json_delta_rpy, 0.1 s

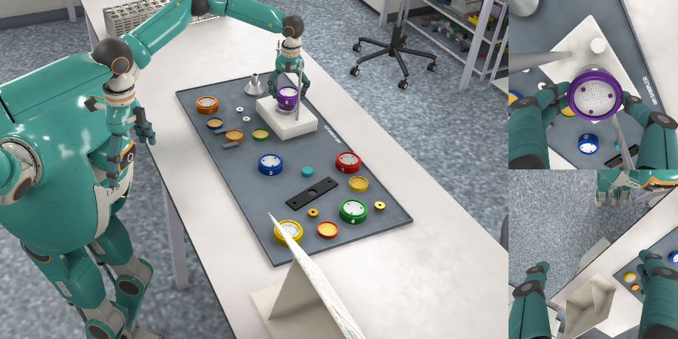R 319 -191 367, 0 0 -100, 1 100 0, 126, tips 0 -75 146, 12 74 147, -12 74 147. L 466 529 116, -1 -1 -100, 99 10 -1, 68, tips 0 46 146, 12 -39 146, -12 -39 146. Base. Camera 837 -962 1108, -23 72 -65, 95 32 1

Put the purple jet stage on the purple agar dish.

{"left": {"position": {"x": -0.8, "y": 0.0, "z": -0.2}, "grip": 0.42}}
